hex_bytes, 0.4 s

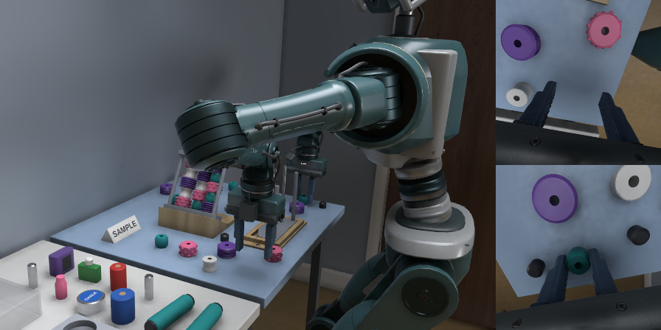R 185 487 1382, 0 100 0, -90 0 43, 28. L 31 454 954, -1 100 1, 90 1 -44, 56. Base. Camera 510, 1 28 96, 100 -4 0

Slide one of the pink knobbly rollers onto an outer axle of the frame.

8708156FD800800800DD28117EF79C7EF7D4A4C7D6800800800
